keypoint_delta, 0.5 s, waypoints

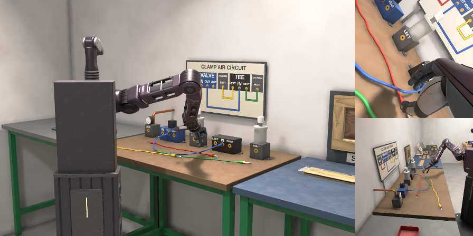R 113 471 2089, 26 95 18, 24 -24 94, 28, tips 13 19 104, 20 60 105, 5 59 105, -8 34 55, -18 33 50. Base. Camera 549, 0 16 99, 100 0 0

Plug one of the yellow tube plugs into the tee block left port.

R499499500500502495502500503t500500500i501500500m500501500r500500500l500500500 B522562454
